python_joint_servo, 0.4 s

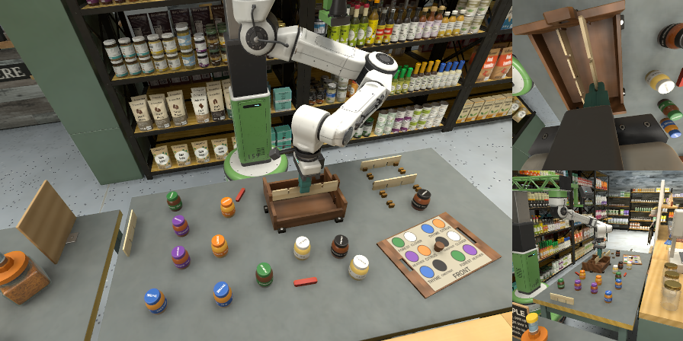R joints -73 73 101 120 -71 -89 -139, 661 54 104, 0 -2 -100, 100 0 0, 3. Torso joints 507. Base. Camera 1214 -148 689, -75 9 -66, 17 98 -7
arm.servo_j([-1.270, 1.277, 1.763, 2.100, -1.235, -1.548, -2.429])
arm.gripper.move(0.003)
torso.move(0.507)
base.move(0.000, 0.000, 0.000)

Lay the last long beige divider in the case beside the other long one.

arm.servo_j([-1.278, 1.235, 1.815, 2.067, -1.174, -1.516, -2.408])
arm.gripper.move(0.000)
